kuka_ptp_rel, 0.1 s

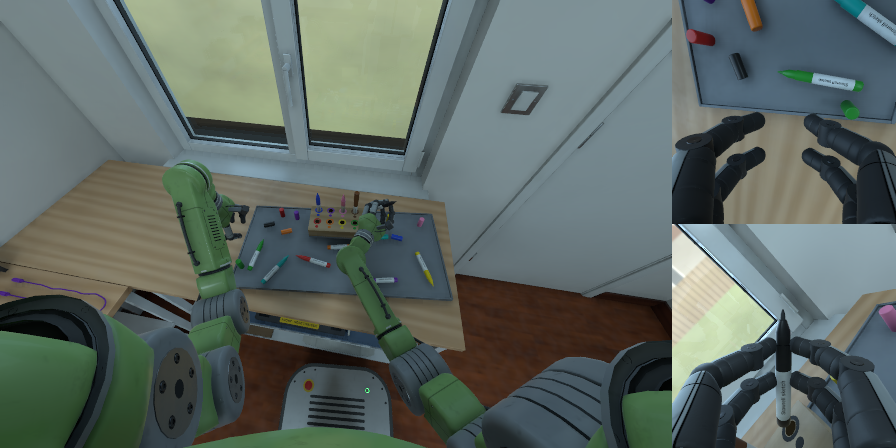R joints -29 -11 41 61 78 64 22, 646 -122 134, 90 -44 -7, -37 -64 -67, 9, tips 18 -13 146, 18 12 147, -18 12 147, -18 -14 147. L joints 23 7 37 86 110 165 85, 521 361 136, 21 0 -98, -98 0 -21, 34, tips 18 25 147, 18 -25 147, -18 -25 147, -18 26 147. Torso joints 634. Base. Camera 107 7 732, 60 4 -80, 7 -100 0

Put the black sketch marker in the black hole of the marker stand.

R: PTP_REL {A1 1.50, A2 -2.29, A3 1.62, A4 0.61, A5 1.05, A6 -8.00, A7 -4.86}
R: GRIP(0.0)
